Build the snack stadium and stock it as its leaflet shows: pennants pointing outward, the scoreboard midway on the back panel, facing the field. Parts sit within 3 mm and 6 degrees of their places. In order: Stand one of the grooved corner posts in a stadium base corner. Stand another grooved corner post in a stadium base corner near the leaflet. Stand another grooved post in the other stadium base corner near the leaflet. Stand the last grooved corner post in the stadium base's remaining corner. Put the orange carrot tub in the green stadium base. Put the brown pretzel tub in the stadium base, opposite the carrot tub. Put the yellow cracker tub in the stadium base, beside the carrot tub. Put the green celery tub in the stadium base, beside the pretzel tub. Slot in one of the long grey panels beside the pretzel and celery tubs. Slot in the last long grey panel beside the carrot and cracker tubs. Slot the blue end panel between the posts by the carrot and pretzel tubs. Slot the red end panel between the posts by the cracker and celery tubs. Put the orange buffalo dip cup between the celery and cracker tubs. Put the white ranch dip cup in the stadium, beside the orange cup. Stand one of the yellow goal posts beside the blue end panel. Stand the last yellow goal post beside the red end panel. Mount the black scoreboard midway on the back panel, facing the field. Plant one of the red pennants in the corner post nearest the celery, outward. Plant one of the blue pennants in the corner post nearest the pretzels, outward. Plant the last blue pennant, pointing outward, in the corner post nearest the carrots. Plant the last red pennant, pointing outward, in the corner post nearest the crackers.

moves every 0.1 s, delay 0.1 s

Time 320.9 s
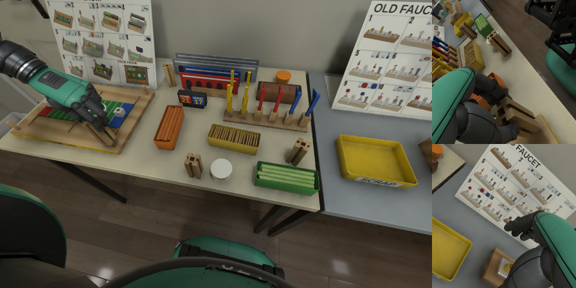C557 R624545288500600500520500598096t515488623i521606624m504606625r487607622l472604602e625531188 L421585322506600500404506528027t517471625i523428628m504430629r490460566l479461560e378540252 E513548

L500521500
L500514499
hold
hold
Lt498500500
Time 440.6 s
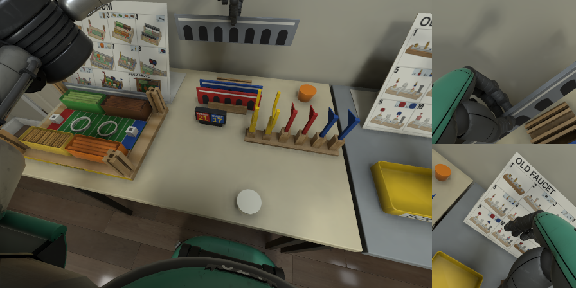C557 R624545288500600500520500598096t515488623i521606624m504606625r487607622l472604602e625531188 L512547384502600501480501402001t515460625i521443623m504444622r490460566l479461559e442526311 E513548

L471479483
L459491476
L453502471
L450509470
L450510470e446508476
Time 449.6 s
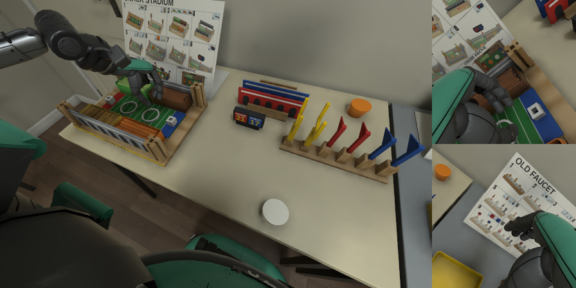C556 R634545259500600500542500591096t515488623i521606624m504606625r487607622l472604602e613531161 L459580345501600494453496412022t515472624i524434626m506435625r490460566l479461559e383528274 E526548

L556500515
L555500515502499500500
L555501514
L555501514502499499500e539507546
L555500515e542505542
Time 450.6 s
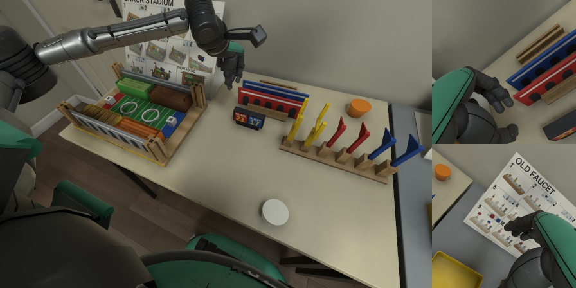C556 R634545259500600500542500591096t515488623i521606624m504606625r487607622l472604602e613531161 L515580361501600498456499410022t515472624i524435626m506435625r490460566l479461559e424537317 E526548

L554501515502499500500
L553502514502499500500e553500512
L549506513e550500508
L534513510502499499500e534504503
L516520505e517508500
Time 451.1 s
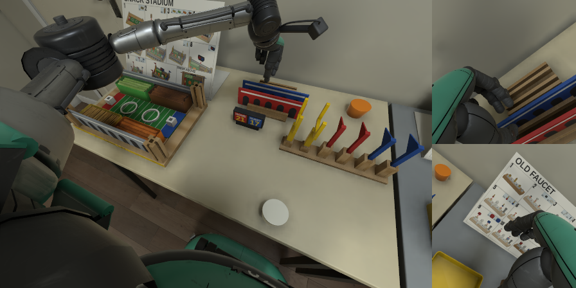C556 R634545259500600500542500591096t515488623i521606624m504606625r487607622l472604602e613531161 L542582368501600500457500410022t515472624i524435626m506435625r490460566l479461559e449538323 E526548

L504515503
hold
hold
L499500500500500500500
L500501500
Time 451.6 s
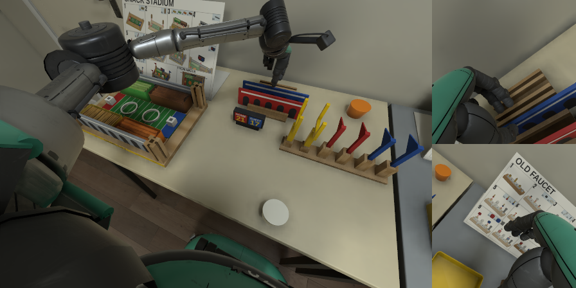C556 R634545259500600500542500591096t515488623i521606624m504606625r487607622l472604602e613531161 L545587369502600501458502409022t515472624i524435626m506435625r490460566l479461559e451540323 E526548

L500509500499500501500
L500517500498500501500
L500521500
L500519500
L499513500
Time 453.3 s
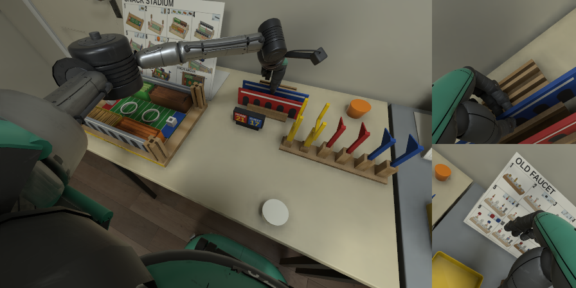C556 R634545259500600500542500591096t515488623i521606624m504606625r487607622l472604602e613531161 L544596369501600499458499409003t516462624i521443623m504443622r490460566l479461559e452544322 E526548

Lt501489497i500506498
Lm501506497
Lt500488496i499505498
Lt500487496i499506498
Lm500506497
L500498500t499486495
L500489500
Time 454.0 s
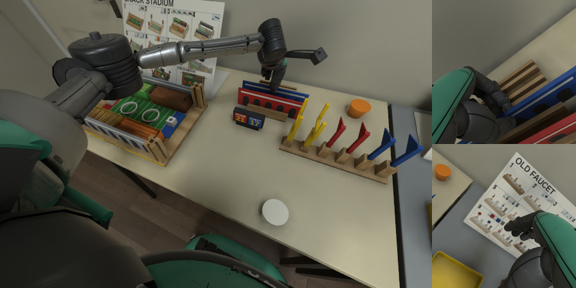C556 R634545259500600500542500591096t515488623i521606624m504606625r487607622l472604602e613531161 L544596369501600499458499409001t516461625i521444623m504444622r490460566l479461559e452544322 E526548

L500478500
L500470501
L500468500e500485502
L500467500e500484502
L498467499500501500500e498485502
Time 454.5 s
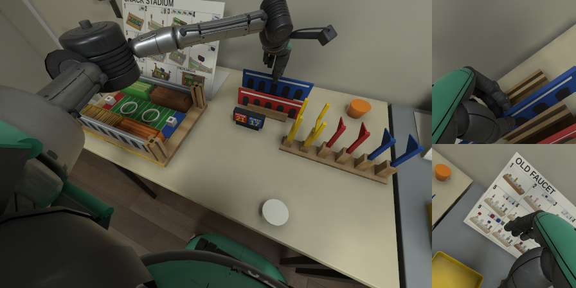C556 R634545259500600500542500591096t515488623i521606624m504606625r487607622l472604602e613531161 L544582369501600499458500409001t515461624i521444624m504445622r490460566l479461559e451538323 E526548

L492466497500505500500
L485467495500509500500
L476473492500514500500
L469482489500518500500
L465490488500520500500
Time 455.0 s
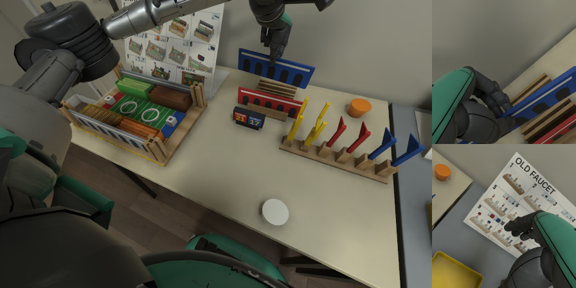C556 R634545259500600500542500591096t515488623i521606624m504606625r487607622l472604602e613531161 L535568365501600500442500419001t515460624i521444624m504445622r490460566l479461559e439533322 E526548

L465495487499521500500
L466496487499521500500
L466496487499521500500
L465496488499520500500
L465496488499520500500
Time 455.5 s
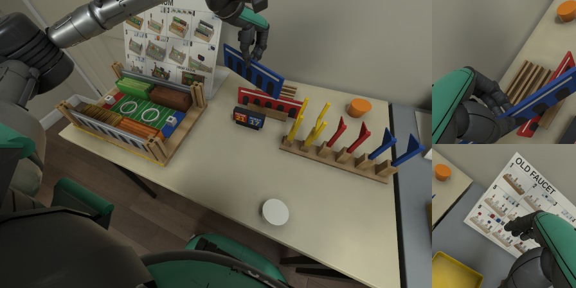C556 R634545259500600500542500591096t515488623i521606624m504606625r487607622l472604602e613531161 L520566359501600500419500442001t515460624i521444624m504445622r490460566l479461559e423534317 E526548

L465497488499521500500e470497483
L466496487499521500500
L466496487499521500500
L466496487499521500500
L465496488499521500500
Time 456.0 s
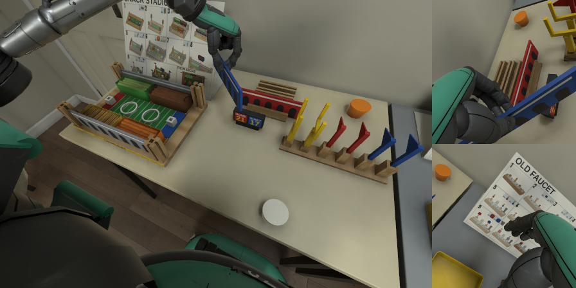C556 R634545259500600500542500591096t515488623i521606624m504606625r487607622l472604602e613531161 L500564352500600500402500478001t515460624i521444624m504445622r490460566l479461559e407533307 E526548

L465497488499520500500
L465497488499520500500
L465497487499521501500
L465496488499521501500
L466496488499521500500
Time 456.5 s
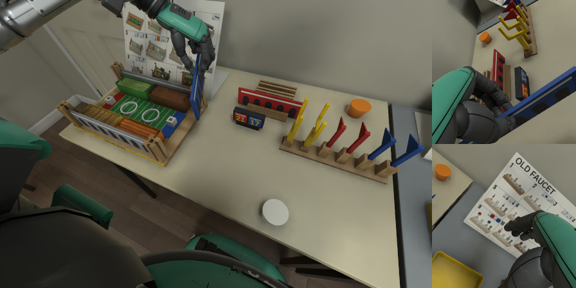C556 R634545259500600500542500591096t515488623i521606624m504606625r487607622l472604602e613531161 L483562346500600500401500514001t515460624i521444624m504445622r490460566l479461559e399532299 E526548

L466498488499520500500
L467501488499519500500
L475511491499515501500
L485519495499509501500
L493516497
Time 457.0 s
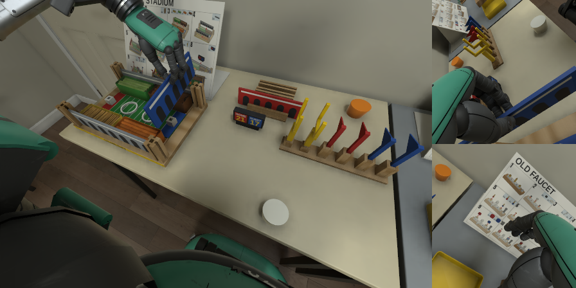C556 R634545259500600500542500591096t515488623i521606624m504606625r487607622l472604602e613531161 L469565341500600500409500541001t515460624i521444624m504445622r490460566l479461559e394532294 E526548

L497506499499501501500
L500500500
hold
L500500500
L500504500500502502500
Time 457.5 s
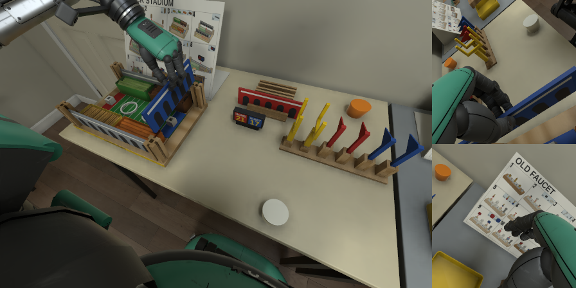C556 R634545259500600500542500591096t515488623i521606624m504606625r487607622l472604602e613531161 L469567340499600499409500542001t515460624i521444624m504445622r490460566l479461559e394532294 E526548

L500507501500503504500
L500508501501503505500
L500507501501503504500
L500507499
L500506500
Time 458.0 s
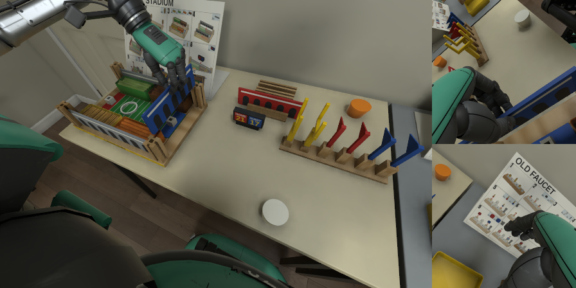C556 R634545259500600500542500591096t515488623i521606624m504606625r487607622l472604602e613531161 L468571341493600500412494546001t515460624i521444624m504445622r490460566l479461559e396533296 E526548

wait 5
L500499499
hold
hold
hold
L499503500
L499506500500499501500
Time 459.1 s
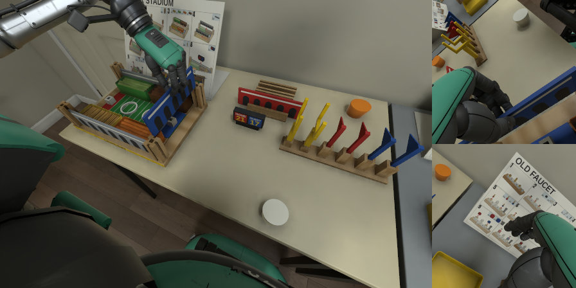C556 R634545259500600500542500591096t515488623i521606624m504606625r487607622l472604602e613531161 L469571341493600500412494546001t515460624i521444624m504445622r490460566l479461559e396533296 E526548

L499509499
L500510499
hold
L500502500
hold
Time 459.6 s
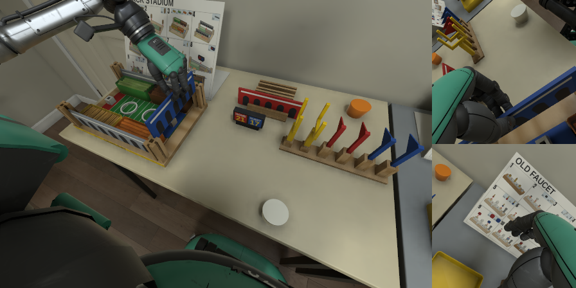C556 R634545259500600500542500591096t515488623i521606624m504606625r487607622l472604602e613531161 L468575341492600500411493545001t515461624i521444624m504445622r490460566l479461559e395533296 E526548

hold
L499508500
L499517500
L499523500
L500523500
L500523500
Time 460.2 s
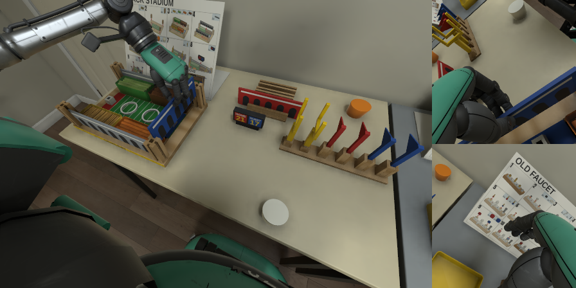C556 R634545259500600500542500591096t515488623i521606624m504606625r487607622l472604602e613531161 L468582341492600500411493545001t515460624i521444624m504445622r490460566l479461559e395535295 E526548

L500523499500501499500
L500522499
L500519500
L500512500
hold
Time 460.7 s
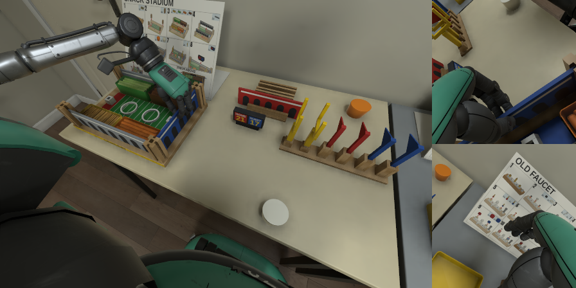C556 R634545259500600500542500591096t515488623i521606624m504606625r487607622l472604602e613531161 L468593341493600500411494546001t515461624i521444624m504445622r490460566l479461559e396536296 E526548

hold
hold
L499501500t499498499i500503499m500503499
Lt501500500i500501500m500501500
Lt500501500i500499500m500499500
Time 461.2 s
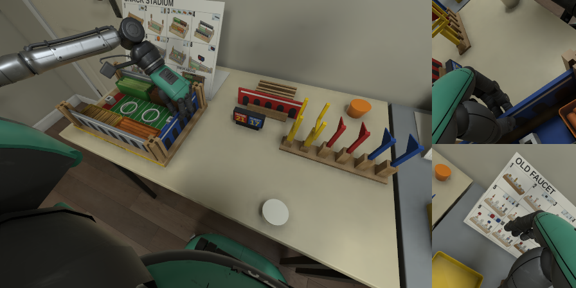C556 R634545259500600500542500591096t515488623i521606624m504606625r487607622l472604602e613531161 L468594341493600500411494546004t515463625i521444624m504444622r490460566l479461559e396536296 E526548

L500500500t500501500i500498500m500498500
L500499500t500501500i500497500m500497500
L500496500t500502499i500497500m500497500
L500486500t500509500i501492501m500492502
L501476500500499500500m501492503
L506468502501496500500i502495501
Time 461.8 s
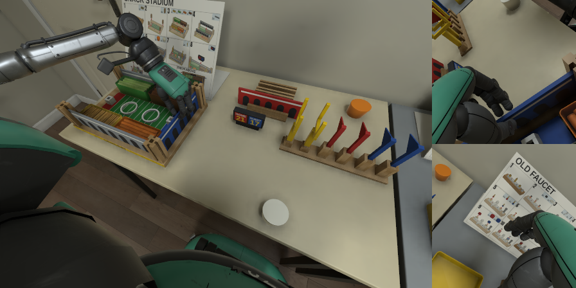C556 R634545259500600500542500591096t515488623i521606624m504606625r487607622l472604602e613531161 L468589341493600500411494546019t515470625i522436624m504436624r490460566l479461559e395536295 E526548

L512466504501492500500t500502500i501499501m502499502
L521476505500487500500e504495506
L527490506500483499500
L530498508501481499500
L530501507501481499500
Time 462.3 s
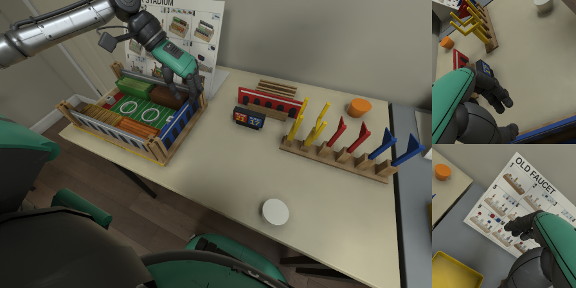C556 R634545259500600500542500591096t515488623i521606624m504606625r487607622l472604602e613531161 L479579343493600499403494524022t515471625i523435625m506435625r490460566l479461559e397534298 E526548

L530501507501481499500i501500500m500499500
L530501507501481499500
L530501507501481499500
L530501507502480499500
L530501507502480499500
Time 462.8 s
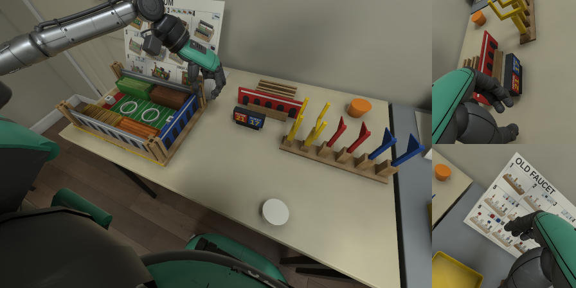C556 R634545259500600500542500591096t515488623i521606624m504606625r487607622l472604602e613531161 L494580347495600498401495490022t515472625i524435625m506434626r490460566l479461559e403536303 E526548

L529500507501481499500
L529501507501481500500
L530501507501481500500
L530501507501481499500
L529501507502481499500
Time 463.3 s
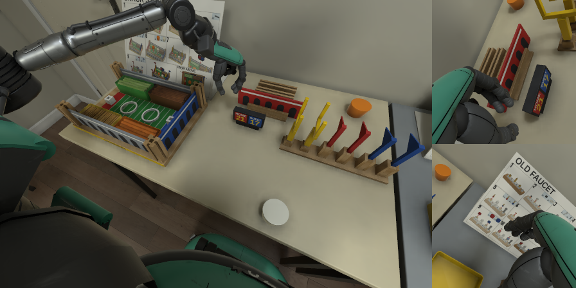C556 R634545259500600500542500591096t515488623i521606624m504606625r487607622l472604602e613531161 L509580351497600497410496457022t515472625i524435625m506434626r490460566l479461559e412537310 E526548

L529501507502480499500
L530501507501480500500
L530500507501481500500
L530501507501481500500
L530501506502481499500e532499512
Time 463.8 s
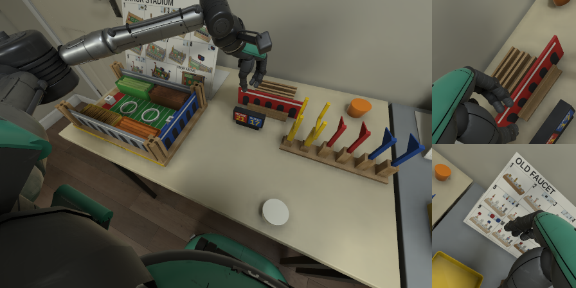C556 R634545259500600500542500591096t515488623i521606624m504606625r487607622l472604602e613531161 L525581355498600498430497429022t515472625i524435625m506434626r490460566l479461559e426539318 E526548

L530501507502481499500
L529501507502481499500
L527505506501482500500
L520512504501486500500
L512517502500492500500
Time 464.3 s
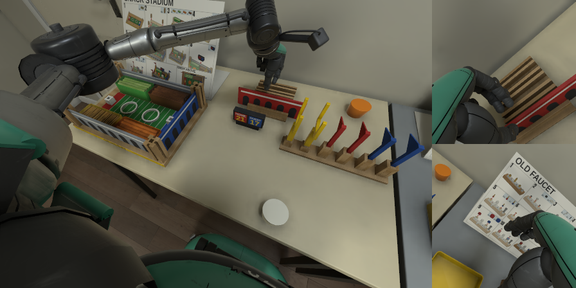C556 R634545259500600500542500591096t515488623i521606624m504606625r487607622l472604602e613531161 L539583359500600499455499411022t515472625i524435625m506434626r490460566l479461559e443540322 E526548

L505514501500496500500
hold
hold
hold
L499509500501500499500
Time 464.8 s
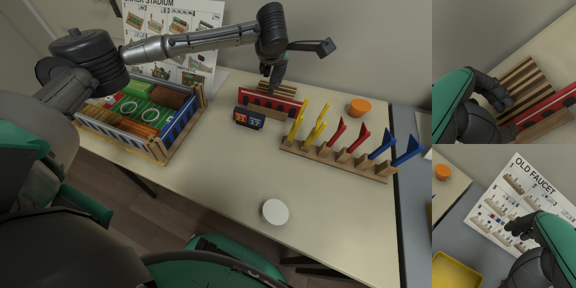C556 R634545259500600500542500591096t515488623i521606624m504606625r487607622l472604602e613531161 L540587359500600499458499409022t515472625i524435625m506434626r490460566l479461559e445542322 E526548

L499518501501500498500
L499523501
L499520501
L500513499
L500505499
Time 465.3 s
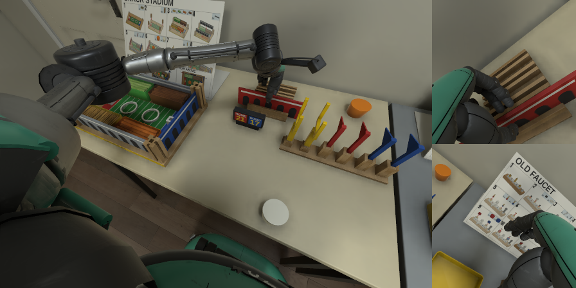C556 R634545259500600500542500591096t515488623i521606624m504606625r487607622l472604602e613531161 L540595359501600500458500409022t515472625i524435625m506434626r490460566l479461559e444545321 E526548

hold
hold
Lt500494500i498503500m499503500
Lt500493500i498506499m499506498
Lt500493500m499506498
Lt501492499i499506498m499506497
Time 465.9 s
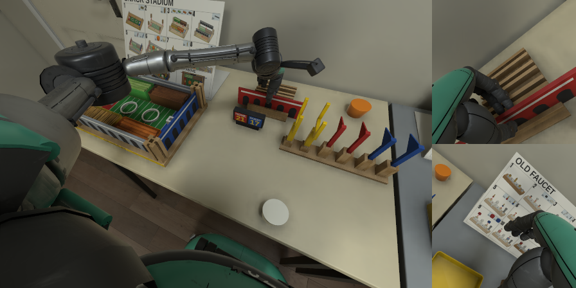C556 R634545259500600500542500591096t515488623i521606624m504606625r487607622l472604602e613531161 L540596359501600500458500409011t515465625i522440625m505439624r490460566l479461559e444546321 E526548

Lt501491498i499506498m499506497
Li499506498m499506498
Lt501493498i499505498m500505498
Lt501490497i499506497m500505497
Lt500489497m500506497
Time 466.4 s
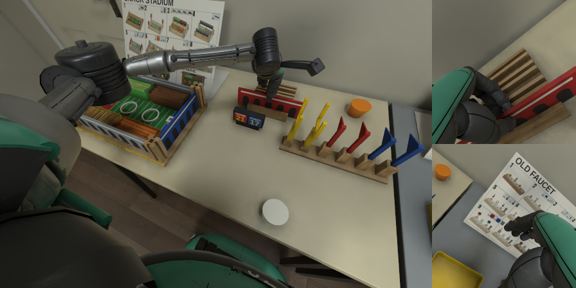C556 R634545259500600500542500591096t515488623i521606624m504606625r487607622l472604602e613531161 L540596359501600500458500409002t516461624i521444623m504444622r490460566l479461559e444546321 E526548

Lt500488496i500506498m500506497
Lt500488496i500505499
Lt500487496m501506497
L500498500
L500489500e500492501
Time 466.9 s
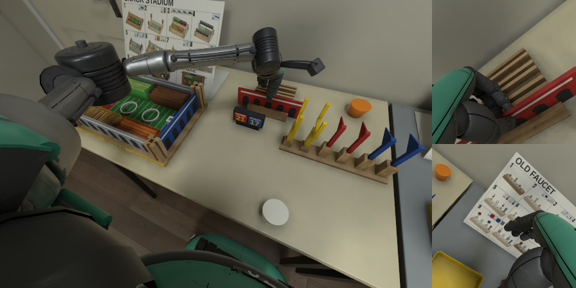C556 R634545259500600500542500591096t515488623i521606624m504606625r487607622l472604602e613531161 L540596359501600500458500409002t515460625i521444624m504444622r490460566l479461559e444546321 E526548

L500479500
L500471501
L500470500
L500468501
L500469500
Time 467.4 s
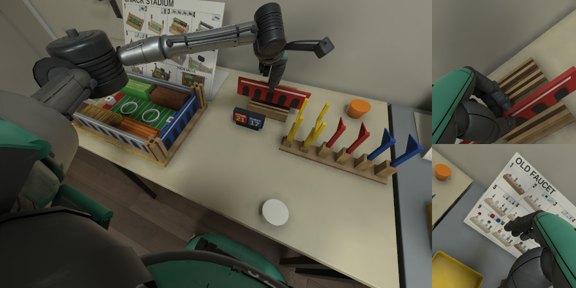C556 R634545259500600500542500591096t515488623i521606624m504606625r487607622l472604602e613531161 L540583359501600500458501409001t515460625i521444624m504445622r490460566l479461559e444541322 E526548

L500469500
L499469500
L496468501500499500500e500484502
L490468502500497500500
L476473503500493500500
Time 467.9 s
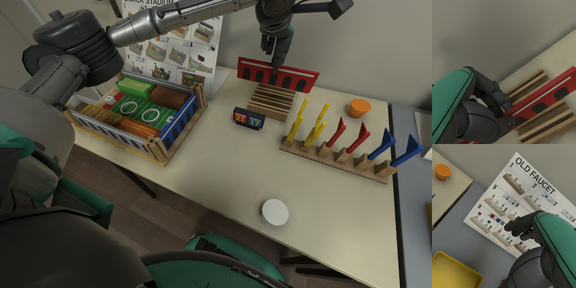C556 R634545259500600500542500591096t515488623i521606624m504606625r487607622l472604602e613531161 L538567360501600500460501409001t515460625i521444624m504445622r490460566l479461559e444534323 E526548

L462479505500489500500
L451489507500485500500
L446495508500484501500
L443500508500483501500e462497488
L443500508500483501500e463496486
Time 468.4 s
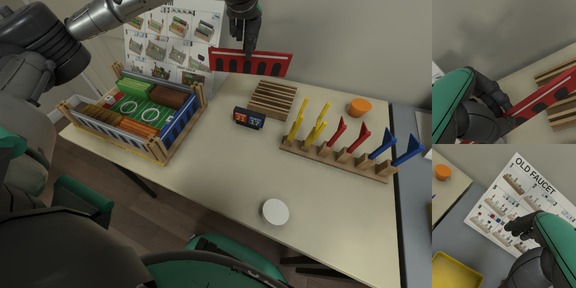C556 R634545259500600500542500591096t515488623i521606624m504606625r487607622l472604602e613531161 L514561363501600501483501401001t515460625i521444624m504445622r490460566l479461559e428532319 E526548

L443500508499483500500e464498484
L443501508499483500500e466500483
L443500509500483501500e466499481
L443500508500484501500
L444499508500484501500
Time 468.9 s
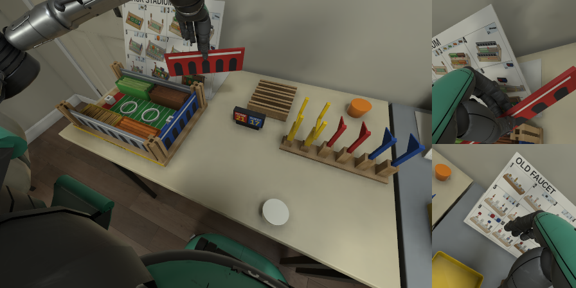C556 R634545259500600500542500591096t515488623i521606624m504606625r487607622l472604602e613531161 L488562366502600501510501400001t515460625i521444624m504445622r490460566l479461559e413531311 E526548

L444500508500483501500
L443500508500483501500
L443500508500483500500
L443500508500483500500
L444500508500483500500
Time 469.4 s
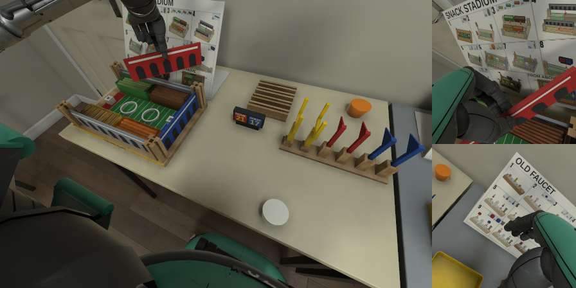C556 R634545259500600500542500591096t515488623i521606624m504606625r487607622l472604602e613531161 L456562371502600501541501409001t515460625i521444624m504445622r490460566l479461559e397531298 E526548

L444500508499483501500
L444500508500484501500
L444500508500484501500
L444500508500483500500
L444499508500483500500
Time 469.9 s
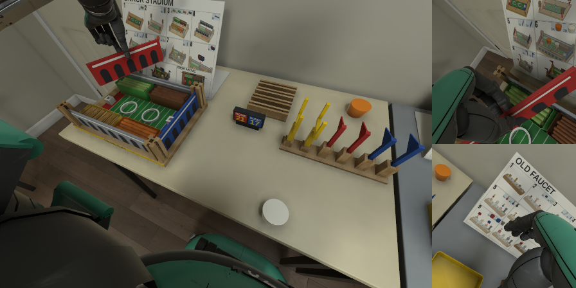C556 R634545259500600500542500591096t515488623i521606624m504606625r487607622l472604602e613531161 L427562375501600501566500425001t515460625i521444624m504445622r490460566l479461559e391530289 E526548

L444499508500483501500
L443500507500483501500
L444500507500484501500
L444500508501484501500
L448501507501485501500
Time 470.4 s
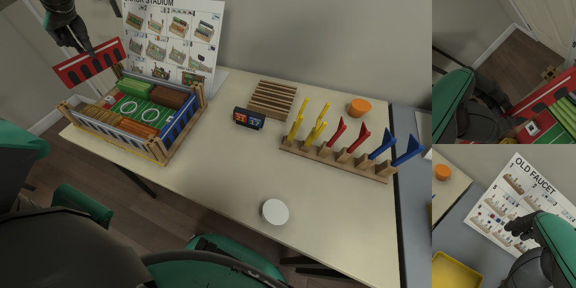C556 R634545259500600500542500591096t515488623i521606624m504606625r487607622l472604602e613531161 L401562378501600501583500445001t515460625i521444624m504445622r490460566l479461559e389529286 E526548

L462508505500488501500
L478514503500493501500
L492512502
hold
hold
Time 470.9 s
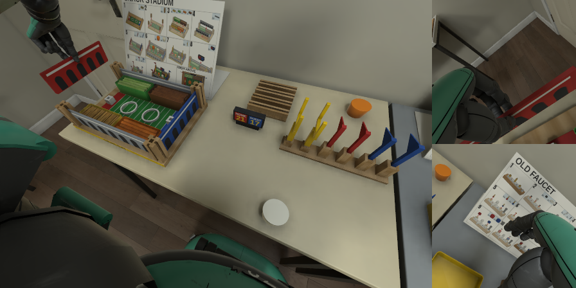C556 R634545259500600500542500591096t515488623i521606624m504606625r487607622l472604602e613531161 L387567380500600501591500458001t515460625i521444624m504445622r490460566l479461559e389529286 E526548

hold
hold
L499503498501502496500
L498507496501503492500
L497508496501504491500
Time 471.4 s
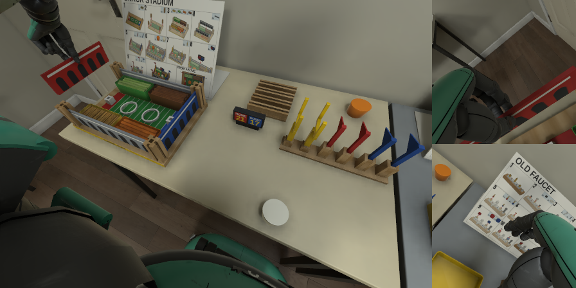C556 R634545259500600500542500591096t515488623i521606624m504606625r487607622l472604602e613531161 L387568379505600502590496456001t515460625i521444624m504445622r490460566l479461559e388529284 E526548

L498507497500503493500
L499506498500502496500
L500506499
hold
L500501500
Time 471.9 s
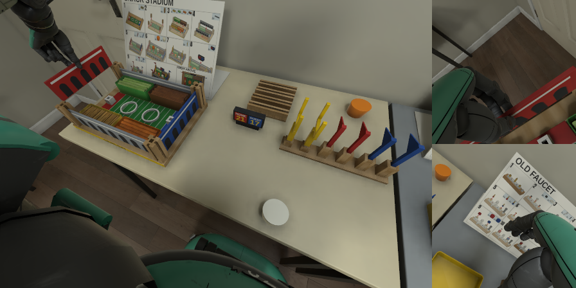C556 R634545259500600500542500591096t515488623i521606624m504606625r487607622l472604602e613531161 L387571379512599502588491453001t515460625i521444624m504445622r490460566l479461559e387528282 E526548

hold
hold
L500502500500500499500
L500505500
L500509500
L500510500
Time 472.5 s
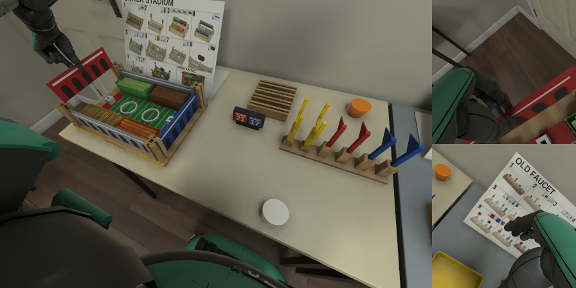C556 R634545259500600500542500591096t515488623i521606624m504606625r487607622l472604602e613531161 L387574379513599502588490453001t515460625i521444624m504445622r490460566l479461559e387528282 E526548

L500507500
hold
hold
hold
L500508500
L500516500
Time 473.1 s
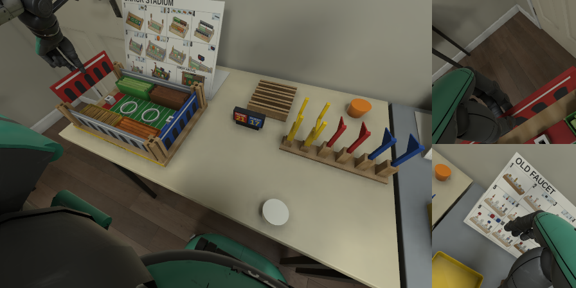C556 R634545259500600500542500591096t515488623i521606624m504606625r487607622l472604602e613531161 L387576379513599502588490453001t515460625i521444624m504445622r490460566l479461559e387529282 E526548

L500522500
L500523499500501500500
L500523499
L500523499
L501522500
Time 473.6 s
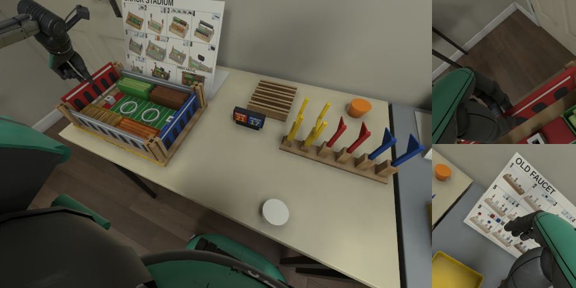C556 R634545259500600500542500591096t515488623i521606624m504606625r487607622l472604602e613531161 L387588379513599502587490452001t515460625i521444624m504445622r490460566l479461559e387529282 E526548

L500519500
L500511500
hold
hold
hold
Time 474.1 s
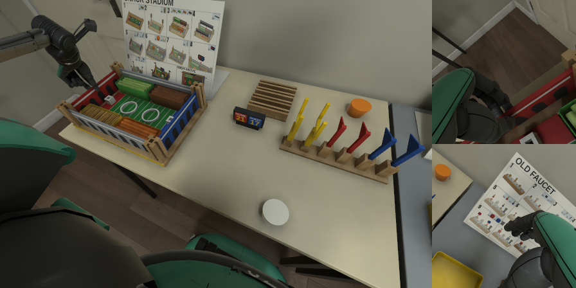C556 R634545259500600500542500591096t515488623i521606624m504606625r487607622l472604602e613531161 L387594379513599502587490452001t515460625i521444624m504445622r490460566l479461559e387530283 E526548

L500500500t499497498i500505498m500504498
L500501500t500499500i500502500m500501500
Lt500501500i500499500m500499500
L500499500i500498500m500498500
Lt500500499i500497500m500497500
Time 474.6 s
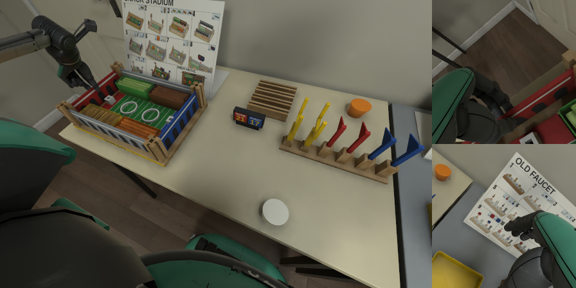C556 R634545259500600500542500591096t515488623i521606624m504606625r487607622l472604602e613531161 L387594379512599502587490452004t515463625i521443624m504444622r490460566l479461559e387530283 E526548

L500496500t500502499i500497500m500497500
L500487500t500507500i500493501m500493501
L501476499t500509500i501492501m501492502
L506466497501504500500i502494501m501494503
L511462495501509501500i502499501m502498502
